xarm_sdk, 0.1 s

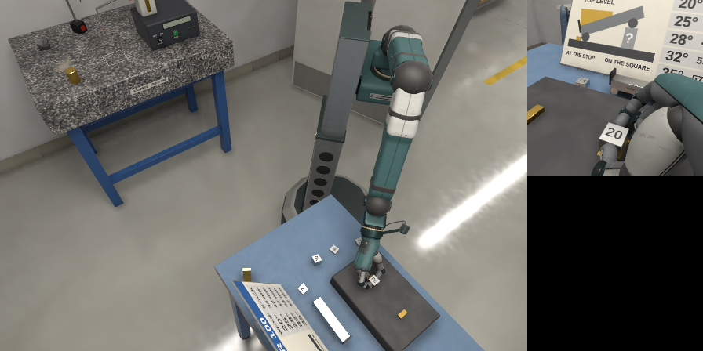R 88 -699 56, 46 -43 -78, -63 -77 5, 11, tips 18 28 107, 18 65 109, 6 45 63. Base. Camera -155 -1123 1047, -13 60 -79, 98 22 0
arm.set_servo_cartesian([87.5, -699.0, 56.2, 176.1, -39.0, -36.7])
arm.set_gripper_position(100)
arm.move_thumb(17.5, 28.3, 106.8)
arm.move_index(17.6, 64.6, 108.7)
arm.move_middle(6.2, 44.5, 62.9)
base.move(0.0, 0.0, 0.0)

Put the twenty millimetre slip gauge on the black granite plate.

arm.set_servo_cartesian([87.6, -698.8, 55.7, 176.1, -39.0, -36.7])
arm.set_gripper_position(196)
arm.move_thumb(16.5, 19.2, 106.8)
arm.move_index(16.6, 74.6, 107.7)
arm.move_middle(6.2, 43.5, 65.9)
